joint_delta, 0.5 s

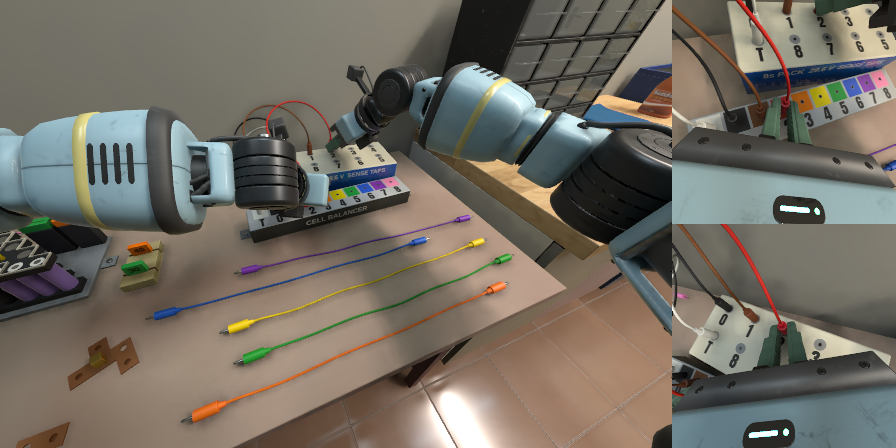R joints 129 20 -86 60 92 -50 -3, 771 -60 910, 53 49 -69, 68 -73 1, 11. L joints 137 21 -100 105 52 -69 82, 620 11 879, 71 -17 -68, -23 -97 0, 11. Torso joints 265. Base. Camera 235 -9 1170, 71 -7 -70, -10 -99 0

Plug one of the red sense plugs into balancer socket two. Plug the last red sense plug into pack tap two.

R506491503487506476494489 L505500508496527492484489 B500500500
